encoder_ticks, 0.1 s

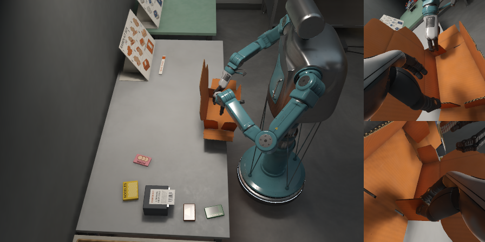R joints 18 40 -44 116 31 -46 -26, 423 -123 65, 44 -5 -90, 32 94 11, 0, tips 14 39 124, 21 50 125, 4 52 125. L joints 48 42 -53 113 71 -65 -18, 421 100 169, 3 -4 -100, -30 95 -5, 60, tips 16 -9 125, 21 -84 125, 4 -84 125. Torso joints 367. Base. Camera 519 1333 1485, 5 -65 -76, -100 -6 -2
2250,2506,1545,3373,2405,1528,1750,0,14,39,124,21,50,125,4,52,125,2600,2530,1444,3337,2857,1308,1848,60,16,-9,125,21,-84,125,4,-84,125,367,0,0,2048

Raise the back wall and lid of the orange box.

2188,2449,1591,3367,2300,1535,1835,0,24,67,110,19,30,116,5,44,122,2587,2622,1492,3328,2990,1309,1715,61,16,-9,125,21,-84,125,4,-84,125,367,0,0,2048
